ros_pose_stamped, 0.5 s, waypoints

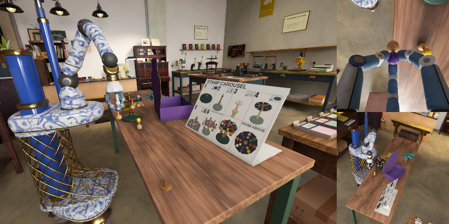R 358 -245 955, 1 -1 -100, 97 -24 1, 16, tips 0 -15 146, 14 8 146, -15 8 146. Base. Camera 465 -1096 1191, 19 93 -32, 98 -22 -4
pose: {position: {x: 0.3577, y: -0.2450, z: 0.9546}, orientation: {x: 0.786, y: 0.618, z: 0.001, w: 0.007}}
gripper: {position: 0.0160}
thumb: {thumb_x: 0.0000, thumb_y: -0.0150, thumb_z: 0.1463}
index: {index_x: 0.0140, index_y: 0.0081, index_z: 0.1460}
middle: {middle_x: -0.0146, middle_y: 0.0083, middle_z: 0.1459}
base: {forward: 0.0000, left: 0.0000, turn_left: 0.000}

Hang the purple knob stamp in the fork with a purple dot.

pose: {position: {x: 0.3127, y: -0.1118, z: 0.9852}, orientation: {x: 0.790, y: 0.613, z: -0.002, w: 0.000}}
gripper: {position: 0.0015}
thumb: {thumb_x: 0.0000, thumb_y: -0.0068, thumb_z: 0.1427}
index: {index_x: 0.0039, index_y: 0.0017, index_z: 0.1405}
middle: {middle_x: -0.0043, middle_y: 0.0020, middle_z: 0.1403}
base: {forward: 0.0000, left: -0.0001, turn_left: 0.000}
